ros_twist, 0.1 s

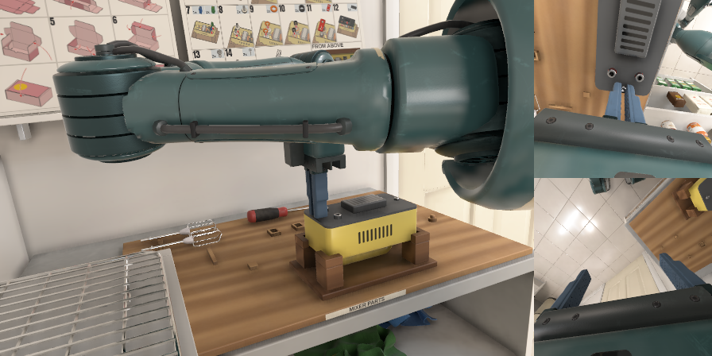R 415 -27 1236, 0 0 -100, 0 100 0, 110. L 286 377 1015, 0 0 -100, -90 -44 0, 7. Base. Camera -270 352 1213, 95 18 -25, 16 -98 -9

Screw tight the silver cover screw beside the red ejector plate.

right_twist: {linear: {x: 0.000, y: 0.000, z: 0.000}, angular: {x: 0.00, y: 0.00, z: 0.00}}
right_gripper: {position: 0.110}
left_twist: {linear: {x: 0.000, y: 0.000, z: 0.000}, angular: {x: 0.00, y: 0.00, z: -2.24}}
left_gripper: {position: 0.000}
cmd_vel: {linear: {x: 0.000, y: 0.000}, angular: {z: 0.00}}
